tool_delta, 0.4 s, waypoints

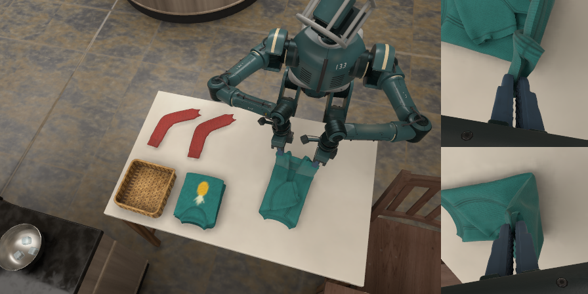R 143 1230 610, 4 97 -23, 37 19 91, 5. L 272 1234 554, -18 98 -13, 37 19 91, 5. Base. Camera 1407, -7 88 46, 100 8 0

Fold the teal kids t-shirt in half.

R501456508505500499499 L498455508504500501499 B500500500
